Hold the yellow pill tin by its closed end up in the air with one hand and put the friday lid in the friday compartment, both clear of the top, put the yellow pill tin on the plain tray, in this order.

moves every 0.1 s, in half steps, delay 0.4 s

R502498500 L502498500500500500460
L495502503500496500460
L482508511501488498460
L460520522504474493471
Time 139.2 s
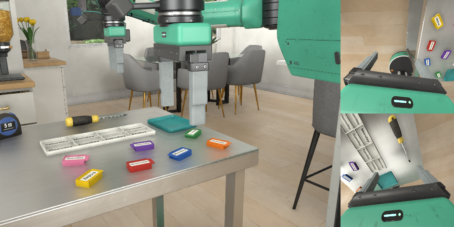C515 R458528495500600500466500594110e505485574 L504529364501600500466500594110e585486321

L438530534505462488500
L421538540507454488500
L414540544510448489500
L414540544510446489500
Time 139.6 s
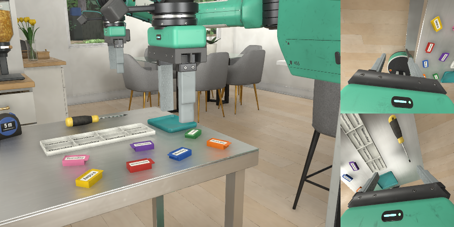C515 R458528495500600500466500594110e505485574 L499531366503600501457500590050e580487324

L414540544510446491500
L414542544511448493500
L416544543511452495500
L425544539509462496500e440516593
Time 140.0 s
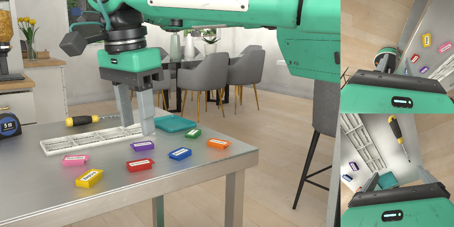C515 R458528495500600500466500594110e505485574 L482540375511599510428501570050e564491338

L432544533508474498500e445508596
L448536525504484501500
L467524516500490502500
L483512506
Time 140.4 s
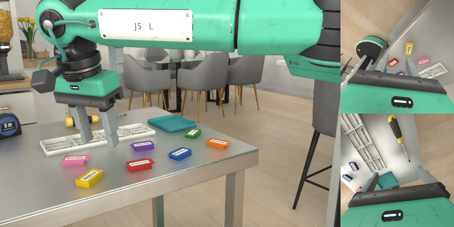C515 R458528495500600500466500594110e505485574 L462550384511597522408501540050e550496355

hold
L502500500500500502500
hold
hold
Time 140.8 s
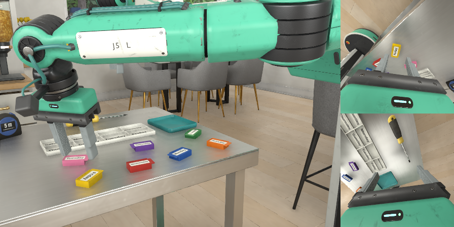C515 R458528495501600500466500594110e505485574 L455555387510597524406501535050e544496368

hold
L506496499
L508494498
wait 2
L506498499
